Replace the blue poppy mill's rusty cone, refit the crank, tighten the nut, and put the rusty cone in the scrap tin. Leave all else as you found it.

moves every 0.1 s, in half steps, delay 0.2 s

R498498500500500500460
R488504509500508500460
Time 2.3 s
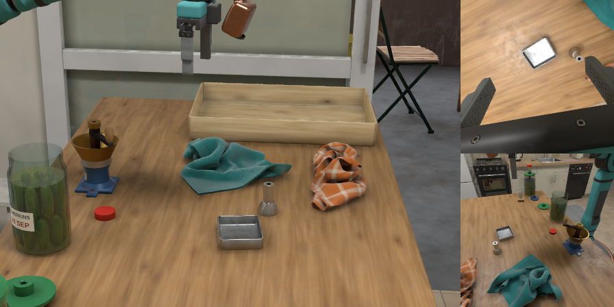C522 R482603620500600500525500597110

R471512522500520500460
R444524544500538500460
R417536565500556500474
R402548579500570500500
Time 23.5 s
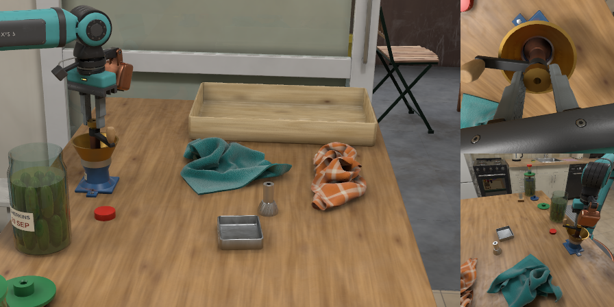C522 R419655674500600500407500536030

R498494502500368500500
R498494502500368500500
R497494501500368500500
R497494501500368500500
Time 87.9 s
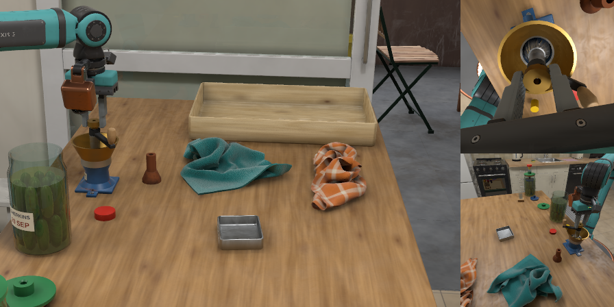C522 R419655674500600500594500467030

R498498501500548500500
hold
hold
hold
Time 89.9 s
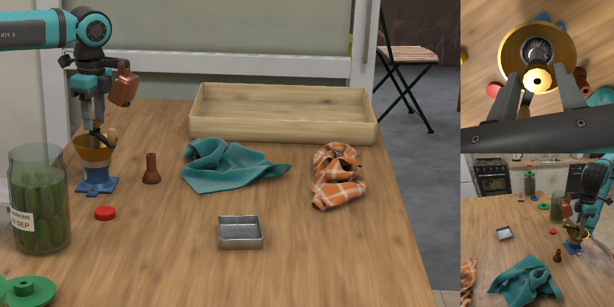C522 R419655674500600500517500599041

R498498500500370498500
R500498500500370498500
R498498499500368500500
R499500502500368500500
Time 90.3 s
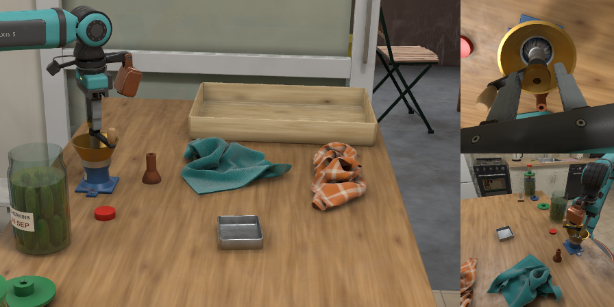C522 R419655674500600500441500581041

R499500501500368500500
R498500501500370500500
R498498501500370500500
R498498500500370500500
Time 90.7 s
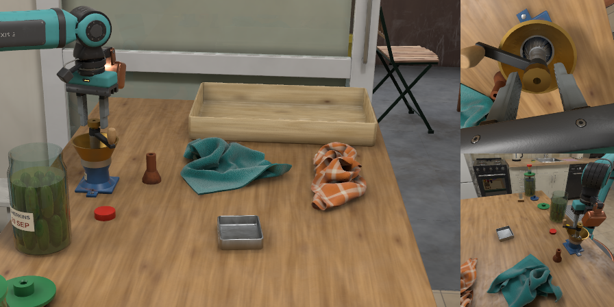C522 R419655674500600500401500514041

R498498500500368500500
R498498499500368500500
R500498500499368502500
R500498500499370502500
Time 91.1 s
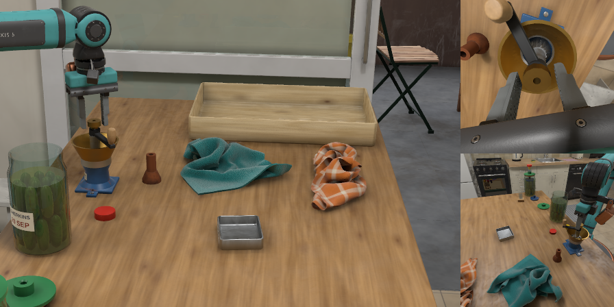C522 R419655674500600500415501447041

R498498501499370498500
R498498501499368498500
R498498501500388500500
R498500500498430500500
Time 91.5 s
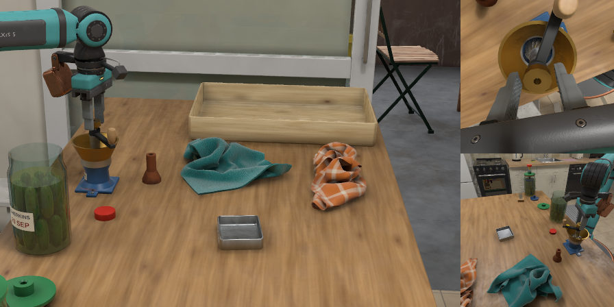C522 R419655674500600500489500401041

hold
hold
R498498500500500500500
hold
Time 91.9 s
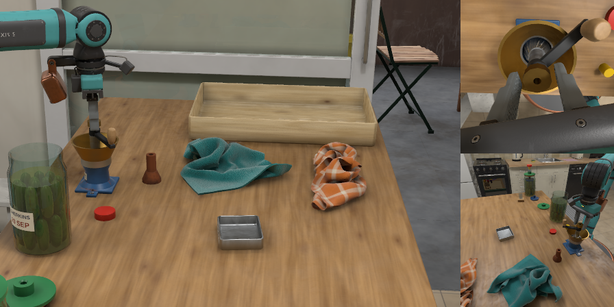C522 R419655674500600500520500402041

R500498502
hold
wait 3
R500498502500500500460
hold
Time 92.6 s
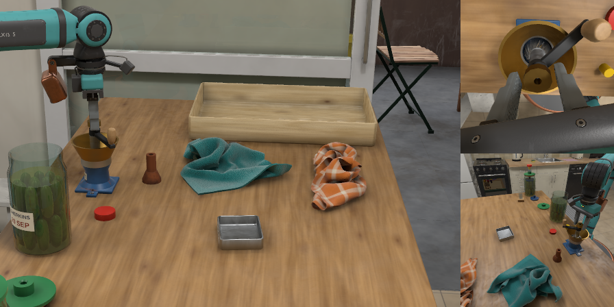C522 R419655674500600500520500402041

hold
hold
R500498502500520500500
R498498502500562500500
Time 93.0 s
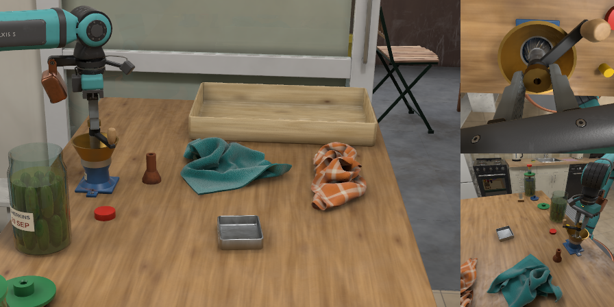C522 R419655674500600500520500402030

R498498502500602500500
R498498502500626500500
R498498502500632500500
R499498503502632499500
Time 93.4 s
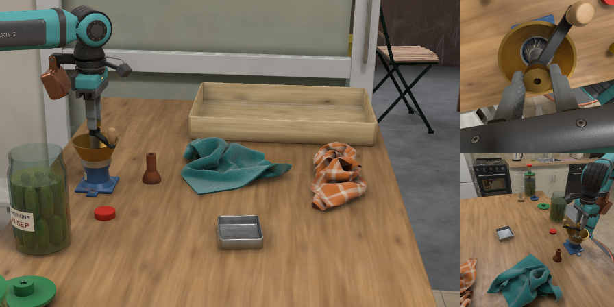C522 R419655674500600500480500402030

R499498503502632499500
R500498503502632499500
R498498503500634500500
R498498504501634498500
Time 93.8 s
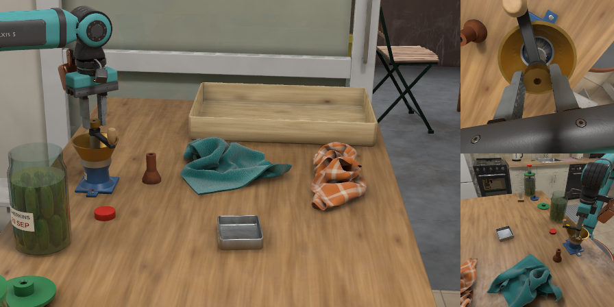C522 R419655674500600500411500455030

R499498504501634498500
R500498504500632500500
R500498502500632500500
R499498503499632498500
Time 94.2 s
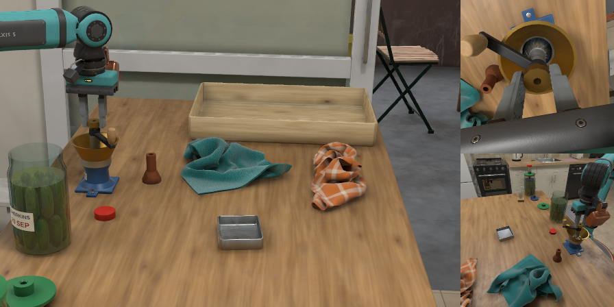C522 R419655674500600500406500533030

R499498503499632498500
R500498503500632500500
R500498503500634500500
R501498503500634500500
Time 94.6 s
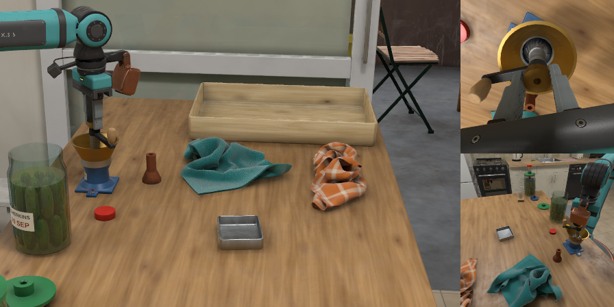C522 R419655674500600500458500591030

R500498502500634500500
R500498502500632500500
R500498502500632500500
R501498502500632500500
